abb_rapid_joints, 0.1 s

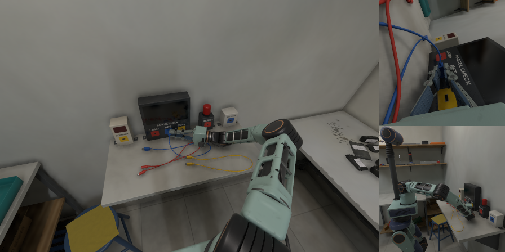R joints 50 88 41 78 50 61 -55, 636 47 51, 40 92 -2, 1 2 100, 12. Torso joints 398. Base. Camera -3 114 681, 72 -18 -67, -24 -97 0
MoveAbsJ [49.7,87.6,41.2,77.7,50.4,60.8,-54.6], vmax, fine, tool0;
g_MoveTo 11.9;
Set_torso [398.5];
Set_base [0.0,0.0,0.0];

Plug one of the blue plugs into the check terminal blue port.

MoveAbsJ [50.1,87.8,41.5,78.0,50.8,60.6,-55.1], vmax, fine, tool0;
g_MoveTo 0.0;
Set_base [0.3,0.1,0.0];
